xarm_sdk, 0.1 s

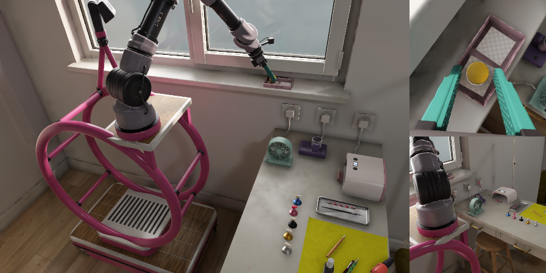R 648 419 1034, 46 24 -85, 47 -88 1, 44. Camera 909 -921 1694, -35 73 -59, 92 38 -8
arm.set_servo_cartesian([648.2, 419.1, 1033.6, 179.7, -31.6, 28.3])
arm.set_gripper_position(471)

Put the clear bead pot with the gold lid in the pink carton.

arm.set_servo_cartesian([643.8, 415.1, 1053.3, 179.7, -31.7, 28.3])
